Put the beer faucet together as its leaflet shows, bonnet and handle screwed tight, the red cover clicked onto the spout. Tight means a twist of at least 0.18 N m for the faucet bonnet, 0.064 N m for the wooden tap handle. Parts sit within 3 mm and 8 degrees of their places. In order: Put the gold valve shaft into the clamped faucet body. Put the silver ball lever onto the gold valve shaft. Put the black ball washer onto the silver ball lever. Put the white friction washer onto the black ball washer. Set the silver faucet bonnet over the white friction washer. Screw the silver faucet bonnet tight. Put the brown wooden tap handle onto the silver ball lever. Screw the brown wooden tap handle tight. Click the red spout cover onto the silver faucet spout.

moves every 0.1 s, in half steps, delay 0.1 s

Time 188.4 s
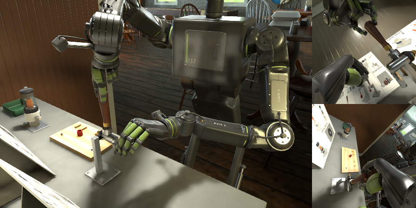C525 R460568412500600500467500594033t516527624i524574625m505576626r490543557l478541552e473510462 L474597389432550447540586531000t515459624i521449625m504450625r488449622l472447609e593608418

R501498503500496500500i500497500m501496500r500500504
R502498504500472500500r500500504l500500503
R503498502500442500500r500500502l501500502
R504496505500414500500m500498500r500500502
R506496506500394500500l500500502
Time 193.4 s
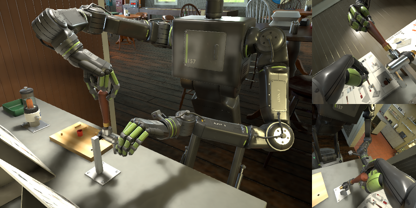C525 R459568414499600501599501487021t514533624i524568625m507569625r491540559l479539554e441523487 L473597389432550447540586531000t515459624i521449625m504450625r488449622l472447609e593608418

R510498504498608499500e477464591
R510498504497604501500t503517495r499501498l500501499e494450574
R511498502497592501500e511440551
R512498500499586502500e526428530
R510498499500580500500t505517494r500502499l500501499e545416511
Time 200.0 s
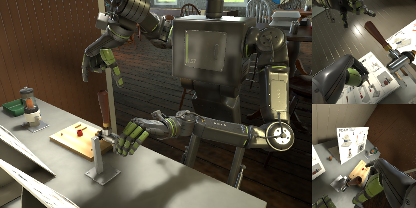C525 R461557412500600500410500543071t515488623i515605623m506544576r490540566l479539560e465499475 L474597389432550447540586531000t515459624i521449625m504450625r488449622l472447609e593608418

Rm500500499
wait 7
R492490521495502504500t500506502i500494502 L506502499498508503500
R480484540490504508500t500517502i500482502 L508508495498518508500
R475484553485504509500t500516501 L510512495495524511500
R472488558485504509500i500489500 L511512497494526513500e527508510
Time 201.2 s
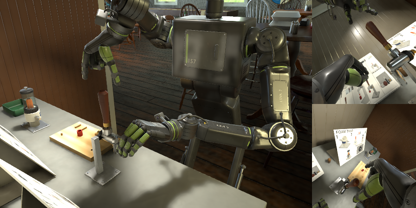C525 R459555416497600496410499544061t515495625i515598626m506543574r490540566l479539560e463496479 L474598388427548451540588527000t515459624i521449625m504450625r488449622l472447609e596608418

R471488559485506509500t500508499i500490499 L510512495495528511500e521508511
R472500553485506509500t500512500i500489500 L509512494496526510500e516500501
R475514548488506509500t500513500i500488500 L508514495496522507500
R476520546489506507500t500511500i500490500 L508512495498520508500
R477522545488504509500t500508500i500495500 L508510495498520508500
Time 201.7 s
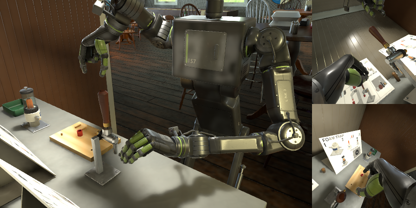C525 R451555430488598482413498548030t515515624i515577625m506543574r490540566l479539560e454493496 L476602387414539468536592514000t515459624i521449625m504450625r488449622l472447609e602607417

R473536552487504510500t500502500i500497500e474508545 L509508496498520508500
R467562564484506511500t501503500e465518549 L509506496498518508500
R469570566482506510500i500496499 L507504497499514506500
R478558547487504506500t501509498i501490498m500500498r500500498l500500498
R487544529492504505500t500503499i500497499m499500500r499500500l501500500e458558514 L501500503
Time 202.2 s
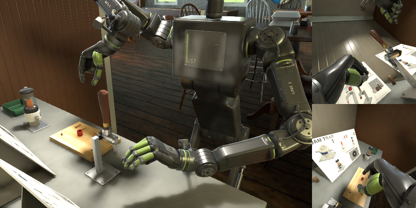C525 R443568445478593469415497553019t515523624i515570625m506543574r490540566l479539560e445497509 L477604386407532482531595506000t515459624i521449625m504450625r488449622l472447609e603595404

R490542524493502503500t499498500i499503501m500500501r500500501e434612516
R487542525492502505500t499496501r500500501l500500501e433634522 L502498501
R483552532491504506500e448636527
R482566536490504505500i500501500e465632535
R483576539490504505500e475622544
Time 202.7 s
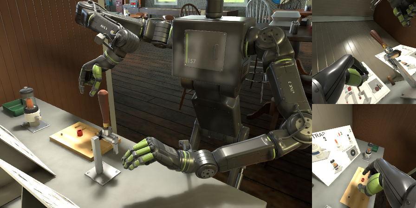C525 R438581452474589463417498555018t515523624i515570625m507543574r490540566l479539560e431525515 L477605386407532482531595506000t515459624i521449625m504450625r488449622l472447609e602595404

R481586542489504507500
R478598543486504508500e501610564
R480596540489504507500e508606564
R482582533490502505500e513576555
R483560520e514548539
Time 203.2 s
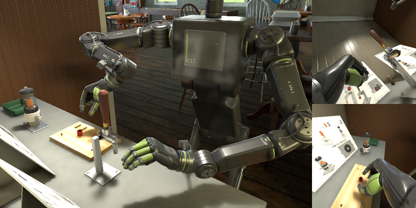C525 R432605462467583455419500558019t515523624i515570625m507543574r490540566l478539560e428555530 L477605386407532482531595506000t515459624i521449625m504450625r488449622l472447609e602595404

R486542508
R493522500499500502500
hold
hold
R503498502
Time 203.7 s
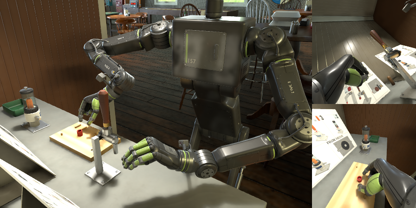C525 R428615464465581452419500559019t515523624i515570625m507543574r490540566l478539560e430562535 L477604386407532482531595506000t515459624i521449625m504450625r488449622l472447609e602594404

hold
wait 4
R504496498
hold
hold
R493508496
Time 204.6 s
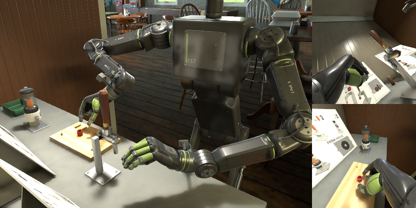C525 R429615464465581452419500559019t515523624i515570625m507543574r490540566l478539560e430562535 L477604386407532482531595506000t515459624i521449625m504450625r488449622l472447609e602595404

R482518491
R477524491
R482526491500498500500
R490524494
R497522498
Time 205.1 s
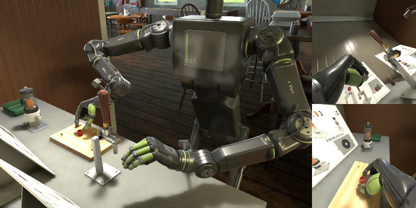C525 R424621462466581452419500558019t515523624i515570625m507543574r490540566l478539560e431563535 L477604386407532482531595506000t515459624i521449625m504450625r488449622l472447609e602595404

R502520501
R503518502
R502510501
hold
hold
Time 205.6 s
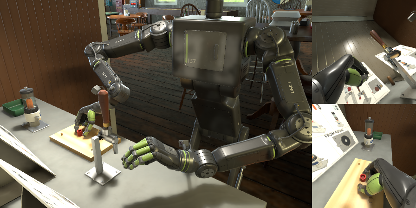C525 R423626462466581452418500558019t515523624i515570625m507543574r490540566l478539560e431566534 L477604386407532482531595506000t515459624i521449625m504450625r488449622l472447609e602595404

Rt500505500i500495500
hold
Rt500505500i500495500
Rt500504500i500495500
Rt500504500i500495500
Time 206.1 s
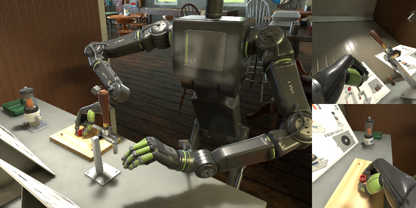C525 R423626462466581452418500558012t515528624i515566625m507543574r490540566l478539560e431566534 L477604386407532482531595506000t515459624i521449625m504450625r488449622l472447609e602595404

Rt500504500i500495500
Rt500503499i500496499
Rt501510497i502489496m500500497r500500498l501500498
Rt501517494i503482493r500500497
Rt502519493i503482493m500500497r500500497l501500497
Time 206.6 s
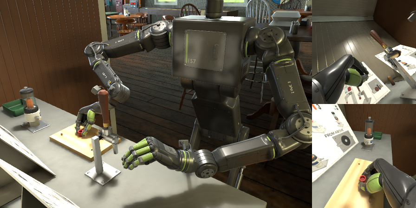C525 R423626462466581452418500558008t515530624i515562626m507543574r490540566l478539560e431566534 L477604386407532482531595506000t515459624i521449625m504450625r488449622l472447609e602595404

Rt502520493i503482493m500500497r500500497
Rt502516495i503485495m500500497r500500497l501500497
Rt501509498i502490497m500500497r500500497
Rt501508498i501492498m500500497r500500497l500500498
Rm500500497r500501497l500500498
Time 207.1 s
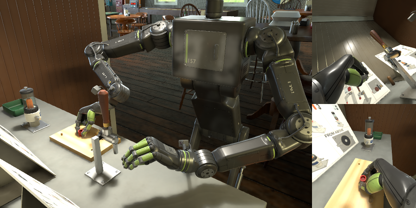C525 R423626462466581452418500558006t515532624i516561625m507544569r490540561l479539555e431566534 L477604386407532482531595506000t515459624i521449625m504450625r488449622l472447609e602595404

Rm500500497l500501498
Rm500500497r500501498l500501498e504512505
Re510528513
R503498502m500501498r499501499l500501499e515536514
Re516536517
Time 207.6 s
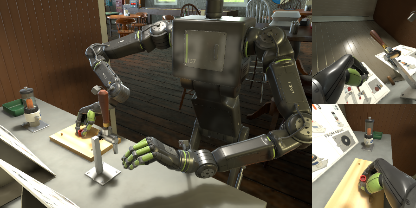C525 R423626462466581452418500558007t515531624i515562625m507544564r490541557l479540552e432568536 L477604386407532482531595506000t515459624i521449625m504450625r488449622l472447609e602595404

R502498501500500500500e518538516
R502498501t501508498r500501499l500501499e521540515
Re521540515
Re524542515
Re528544512
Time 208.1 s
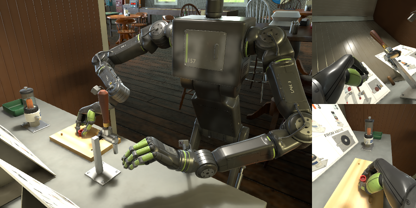C525 R423626462466581452418500558007t515531624i515561625m507545563r490542556l478542551e437579540 L477604386407532482531595506000t515459624i521449625m504450625r488449622l472447609e602594404

Re530546512
R503498502e533548511
R503498502500500500500e537550509
Rt501509498i501491497r500501500e542550507
Rt501508498e547552503
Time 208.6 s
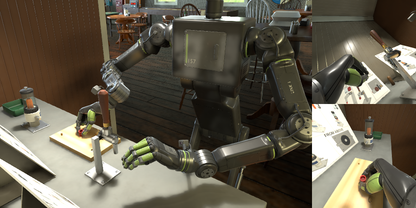C525 R423626462466581452418500558007t515531624i515561625m507545563r490542556l478542551e446591544 L477604386407532482531595506000t515459624i521449625m504450625r488449622l472447609e602595404

R503500499e551552501
Rt501510497e554552496
Re558552493
R503500502t501512497i502489497e563552489
Rt501513496i502487496e568550485
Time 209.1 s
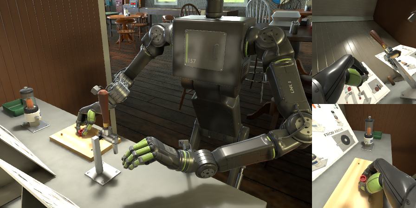C525 R423626462466581452418500558007t515531624i515561625m507545563r490543556l478542550e460605544 L477604386407532482531595506000t515459624i521449625m504450625r488449622l472447609e602594404

R504500500500500500500t501515495i502485495e571546480
Rt502517495i503483494e572542474
Rt502519494i503481493e575538469
Re578534466
R503498499e571528461
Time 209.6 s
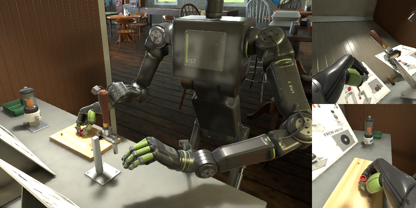C525 R423626462466581452418500558006t516532624i516561625m507545563r490543556l478542550e479617539 L477604386407532482531595506000t515459624i521449625m504450625r488449622l472447609e602594404

R503484499500500500500e539516467
R504468498
R505456496t501515495i503484494
R511458490t501509497i502490497
R527466475t500507498i501492498
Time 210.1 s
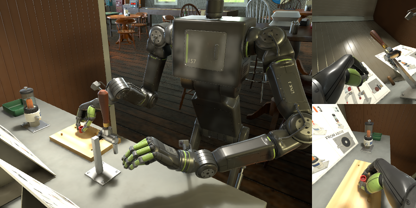C525 R424620462466581452418500558006t516532624i515561625m507545563r490543556l478542550e487621531 L477604386407532482531595506000t515459624i521449625m504450625r488449622l472447609e602595404

R546474460
R566484442t501508498e516502447
R581490430e523502439
R586494426500498500500e533500436
R587496427500496500500e537498436
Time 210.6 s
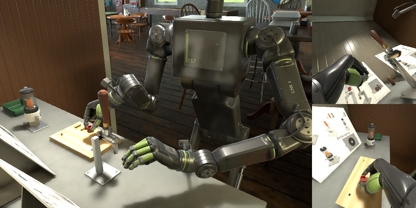C525 R435615451466581452418500558007t515531624i515561626m507545563r490543556l478542550e490621518 L477604386407532482531595506000t515459624i521449625m504450625r488449622l472447609e602594404

R586500429e539496440
R586502426498496499500e526490443
R586506426498496499500e499484445
R581508430500496500500t501509498i502490497e496482446
R564510438500496500500t501511497i502488496e507484450
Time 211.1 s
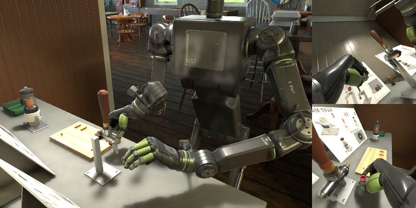C525 R461616428467581451417500556007t515531624i515561626m507545563r490543556l478542550e497619501 L478604386407532482531595506000t515459624i521449625m504450625r488449622l472447609e602594404

R548508445500496500500t501513496i502487495e510484457
R519506453t501511497i501489496e494484464
R492504460499498497500t501509497i501492497e477482469
R478502468499498497500t501511497i502490497e466482475
R478500475t501509498i501491498e467484482
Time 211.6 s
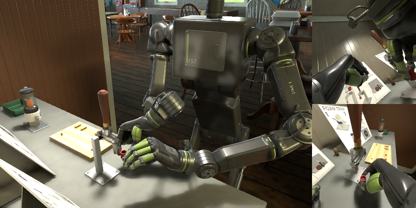C525 R471618413468581451416499554007t515531624i515561625m507545563r490543556l478542550e496614490 L478604386407532482531595506000t515459624i521449625m504450625r488449622l472447609e602595404

R487500487t501508498i501492498e479490489
hold
hold
hold
hold
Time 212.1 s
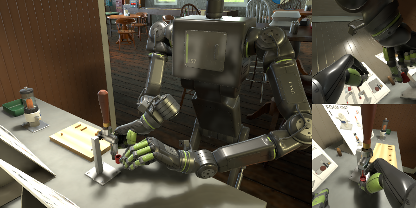C525 R468619409469581450415500553007t515531624i515562625m507545563r490543556l478542550e491612487 L477604386407532482531595506000t515459624i521449625m504450625r488449622l472447609e603595404

hold
hold
hold
R498498503
R497498505
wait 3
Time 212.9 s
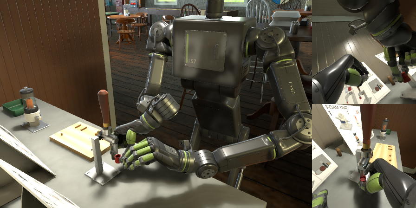C525 R467619409469581450415500553007t515531624i515562625m507545563r490543556l478542550e491612487 L478604386407532482531595506000t515459624i521449625m504450625r488449622l472447609e602595404

R496492502501500498500
R494488501504500498500
R493486500504500498500e507494488
R494488501504500498500e513498490
Re510498495
hold
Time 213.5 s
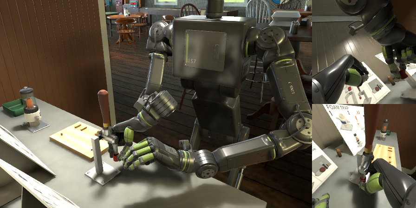C525 R466617409470583452415500553007t515531624i515562625m507545563r490543556l478542550e492611485 L478604386407532482531595506000t515459624i521449625m504450625r488449622l472447609e602595404

hold
hold
R499498502
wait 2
R499494502499500502500t501509498i502489497
R499492502t501513496i502485495
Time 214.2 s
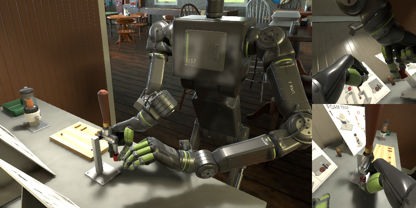C525 R466616409470583453415500553007t515531624i515561625m507545563r490543556l478542550e493611485 L478604386407532482531595506000t515459624i521449625m504450625r488449622l472447609e602594404

R502490501499500502500t501514496
R502488501t502518494i503482493
R499486502t502521493i504479492e509500494
R499482502t503524491i505476490e513500494
R500478500t503527489i505474488e512496491
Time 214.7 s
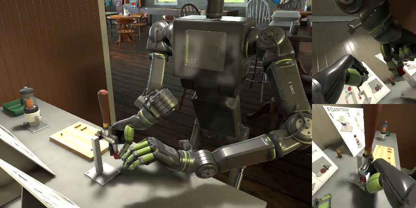C525 R466615409469583453416499554006t515532624i516560625m507545563r490543556l478542550e493611485 L478604386407532482531595506000t515459624i521449625m504450625r488449622l472447609e602595404

R498476499t504530487i506471486e511494490
R498470499t504531486i506470484e510494487
R498464499e507492485
R498464499
hold
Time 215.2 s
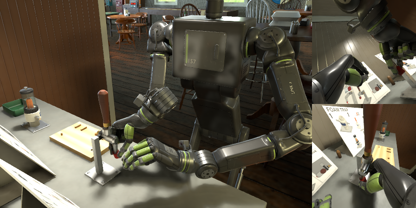C525 R466614409470583453416500554005t515532624i516560625m507545563r490543556l478542550e497612484 L477605386407532482531595506000t515459624i521449625m504450625r488449622l472447609e603595404

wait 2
R498472499
R498478499e485492491
R498484499e479492492
R498488499e481494493
R498490499
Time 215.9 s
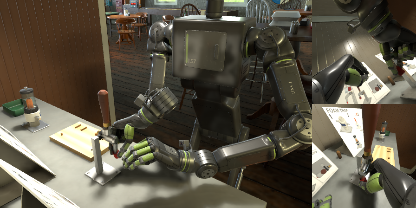C525 R466614409469582452416500554005t515532624i516560625m507545563r490543556l478542550e496612485 L478604386407532482531595506000t515459624i521449625m504450625r488449622l472447609e603595404

hold
hold
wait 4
R498492499
R497496501e489496498
R497500501e484496499
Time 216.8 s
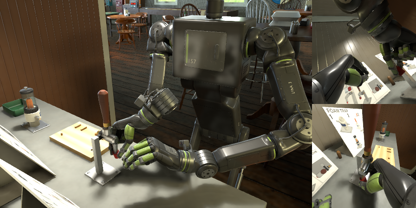C525 R466614409469582452416499554005t515532624i516560625m507545563r490543556l478542550e495612485 L478604386407532482531595506000t515459624i521449625m504450625r488449622l472447609e602595404

R497504501e487498499
R498508499e490498501
R497508501e490498501
R499504502e493498500
hold
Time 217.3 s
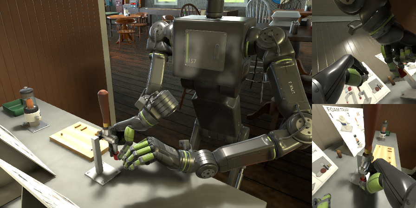C525 R466616409469582452416499554005t515533624i516560625m507545563r490543556l478542550e492611485 L478604386407532482531595506000t515459624i521449625m504450625r488449622l472447609e602594404

hold
hold
hold
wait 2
R499498502491500504500e489502507
R501496503484500507500e479504515
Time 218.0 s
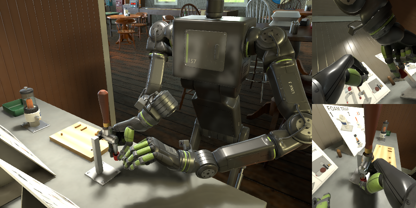C525 R466616409469582452415499553004t514533624i517560625m507545563r490543556l478542550e492611485 L478604386407532482531595506000t515459624i521449625m504450625r488449622l472447609e602595404

R500494504488500504500
R500490504
R501486503498500499500
R502482501
R501480503
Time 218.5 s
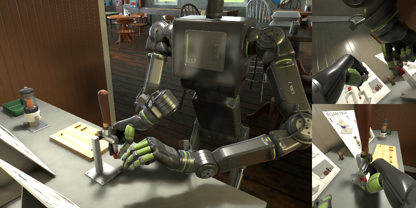C525 R466614409467577446416501553005t514533624i517560625m507545563r490543556l478542550e489612487 L478604386407532482531595506000t515459624i521449625m504450625r488449622l472447609e602595404

R499478502t506531486i505471485e507498493
R501472503e512498491
R501470503e512496488
Re505494489
hold
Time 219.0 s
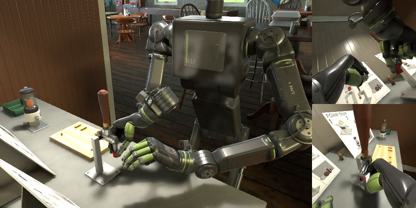C525 R466613409467577446416502554005t516532624i516560625m507545563r490543556l478542550e492612487 L477605386407532482531595506000t515459624i521449625m504450625r488449622l472447609e603595404

R499474502
hold
R500480500
R500488500e485494493
R499496502e482494496
R499500502e483494497
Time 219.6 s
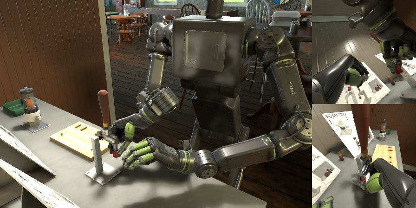C525 R466613409466576445416502554005t515532624i516560625m507545563r490543556l478542550e491612487 L478604386407532482531595506000t515459624i521449625m504450625r488449622l472447609e603595404

R499500502e489494498
R499500502e494498499
hold
hold
Rt503531486
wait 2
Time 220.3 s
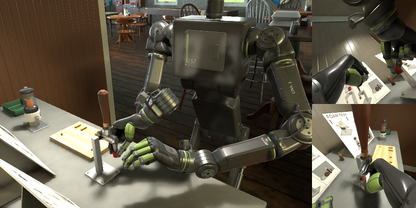C525 R466613409466576445416501554005t516532624i516560625m507545563r490543556l478542550e489612487 L478604386407532482531595506000t515459624i521449625m504450625r488449622l472447609e602595404

Rt501516494i503484494
Rt501500500i500499500
Rt500498500i500502500
Rt500497500i500504500
Rt500492500i500508500m500500502r500499502l500499501
Ri500510500m500497504r500500504l501498505
Rt500495500i500510500m500499507r500499504l500499504
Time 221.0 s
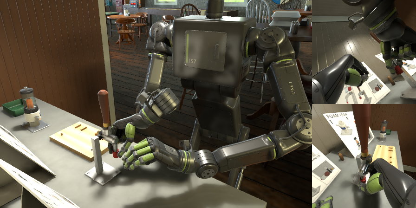C525 R466613409466577445416501554012t516527624i515564625m507545563r490543556l478542551e489612487 L478604386407532482531595506000t515459624i521449625m504450625r488449622l472447609e602595404

Rt499499500i500508500m499500506l501498504
R502500508m499501506r500497504l500499504
R511500521m500500504r500498504l501499504e518510513
R521500531r500499504e531518522
R526498537501496498500i500496500e533520527
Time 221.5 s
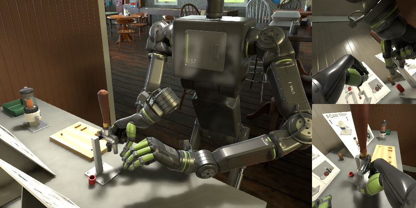C525 R467613410467577445416501554022t515523624i515576625m506543573r490540563l478539558e491613488 L477604386407532482531595506000t515459624i521449625m504450625r488449622l472447609e602594404

R524494545500490500500i500495500m500500501r500500502l500500501e521522539
R519490556500482500500
R517486567500474500500
R518482574500468500500
R516482569500470500500
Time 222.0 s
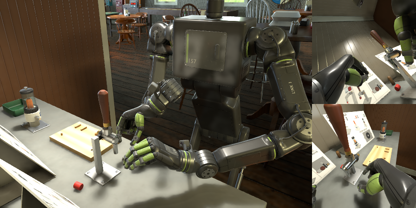C525 R474611424474577441409502542019t515523624i515571625m507543574r490540566l479539560e494619501 L478604386407532482531595506000t515459624i521449625m504450625r488449622l472447609e602594404

R512486552500478500500
R507492530500486500500
R502496513
hold
hold
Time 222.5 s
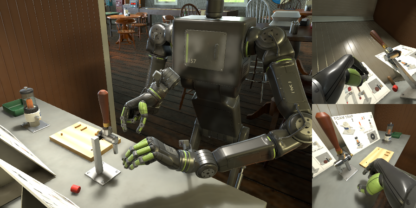C525 R477608435485577438403501524019t515523624i515571625m507543574r490540566l479539560e491621513 L477604386407532482531595506000t515459624i521449625m504450625r488449622l472447609e602594404

hold
R479500504506490501500i500501500
R455500505510478504500t501505499i501496499m500500499r500500499l500500499
R425502503514464504500t500502500i500497500m500501500r500501500l501500500e446490542
R403504501520450505500t500504500i500496500r500500499l500500499e427480554
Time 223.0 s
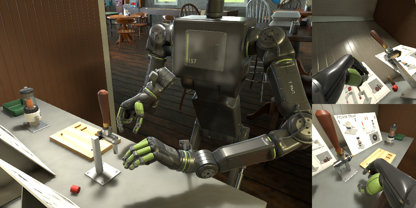C525 R473608435489579440401499517018t515524624i515571625m507543574r490540566l479539560e486620516 L478604386407532482531595506000t515459624i521449625m504450625r488449622l472447609e602594404

R395504492519440507500t500499501i500500501m500500501r500500501l500500501e404464553
R398504479516434505500t500505499i500496499m499500500r500500499l500501500e395450548
R410508463513432501500t500498500i500501500r500500501e404442530
R425508447510430499500t500498500
R441512428506428499500
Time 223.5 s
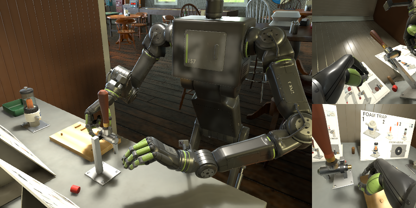C525 R447611431515588456408497461012t515528624i516567625m506544574r490540566l479540559e462610528 L477604386407532482531595506000t515459624i521449625m504450625r488449622l472447609e602595404

R456516414500430496500l500499500
R474518404496436491500
R486520400495440490500
R498520405492448490500
R502520417493460493500
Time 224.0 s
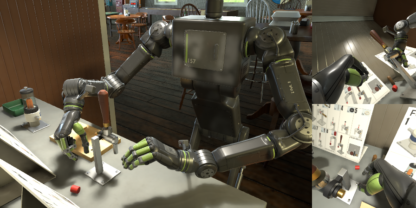C525 R437616411540588474444501417016t515525624i516569625m506544574r490540566l478539559e449597511 L477605386407532482531595506000t515459624i521449625m504450625r488449622l472447609e602595404

R504524439496474495500
R505526465
R504518486
R502506497499500502500
hold
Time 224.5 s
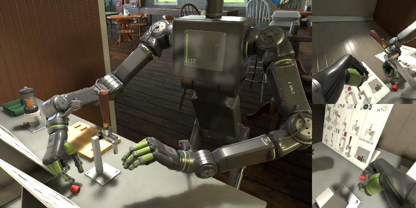C525 R437623395551585483467501406016t515525624i516569625m506544574r490540566l478539559e451592494 L477605386407532482531595506000t515459624i521449625m504450625r488449622l472447609e603595404

hold
hold
hold
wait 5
R501506494
R501514484
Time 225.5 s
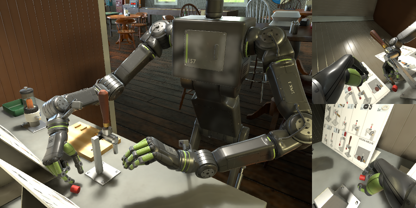C525 R437623394550585483467500406016t515525624i516569625m506544574r490540566l478539559e452592494 L477604386407532482531595506000t515459624i521449625m504450625r488449622l472447609e603595404

R500518481498500499500
R499520486
R500516493
R499512497
R501512498
